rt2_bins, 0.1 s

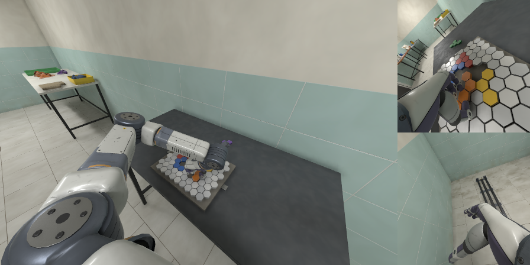R 369 -506 289, 77 -7 -64, -35 -87 -33, 96, tips 15 -12 123, 21 106 124, 4 106 125, -13 107 122, -28 104 102. L 435 303 25, 2 0 -100, -5 -100 0, 15, tips 17 -26 107, 17 -66 108, 6 -45 63, -11 -43 56, -22 -41 51. Base. Head 37 35. Camera 120 53 548, 65 49 -58, 60 -80 0

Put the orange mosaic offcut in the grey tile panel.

0 128 128 128 128 128 128 0 128 128 128 128 128 128 128 128 128 128 128 128 128 128 128 128 128 128 128 128 128 255 128 128 128 128 128 128 128 128 128 128 128 128 128 128 128 128 128 128 128 128
